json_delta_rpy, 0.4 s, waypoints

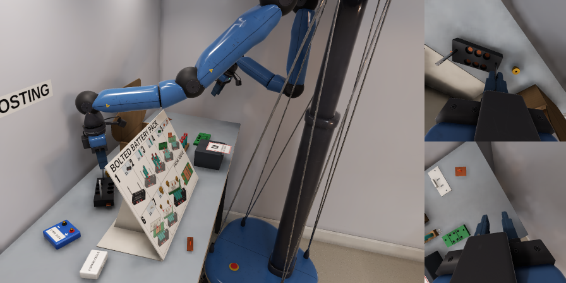R 448 -250 184, 42 -4 -91, -9 -100 0, 30. L 503 526 97, -9 -11 -99, 75 -66 0, 6. Base. Camera -169 1193 652, 35 -83 -44, -90 -43 10

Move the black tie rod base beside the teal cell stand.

{"right": {"position": {"x": -0.2, "y": -0.5, "z": 0.1}}, "left": {"position": {"x": -0.1, "y": -0.6, "z": 28.0}, "rotation": {"roll": 0.2, "pitch": 0.2, "yaw": 0.0}, "grip": 0.00}}
